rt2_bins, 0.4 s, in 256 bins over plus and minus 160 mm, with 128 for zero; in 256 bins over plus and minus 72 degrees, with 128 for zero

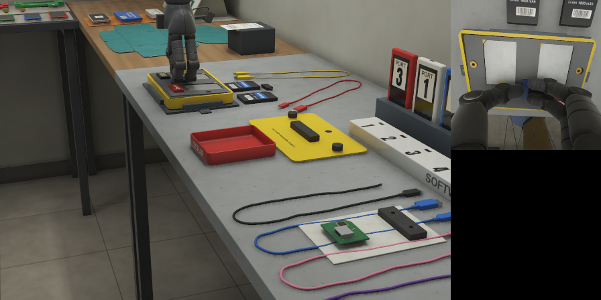R 573 -487 891, -1 0 -100, -71 -70 0, 4, tips 0 -14 160, 15 12 161, -15 12 161. Base. Camera -637 -1195 1278, 83 41 -37, 44 -90 -1

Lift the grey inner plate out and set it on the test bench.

0 128 128 131 128 128 128 255 128 129 127 128 128 128 128 126 127 128 128 128
